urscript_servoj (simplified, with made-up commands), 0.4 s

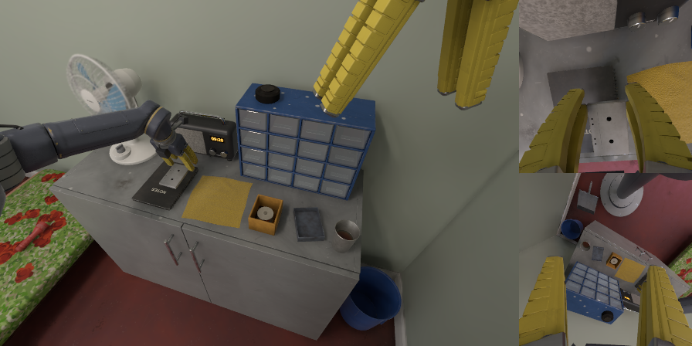R joints 123 30 -75 119 -93 127 -140, 351 -101 553, 0 0 -100, -22 98 0, 110. L joints 75 46 -91 80 -126 72 7, 722 355 78, 30 -5 -95, -20 -98 -1, 60. Camera 101 9 687, 70 8 -71, 11 -99 0
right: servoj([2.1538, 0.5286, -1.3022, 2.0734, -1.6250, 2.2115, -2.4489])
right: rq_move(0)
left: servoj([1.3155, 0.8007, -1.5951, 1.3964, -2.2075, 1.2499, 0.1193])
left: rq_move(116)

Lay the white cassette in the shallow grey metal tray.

left: servoj([1.3365, 0.7810, -1.6028, 1.6767, -2.4191, 1.3505, 0.4695])
left: rq_move(136)
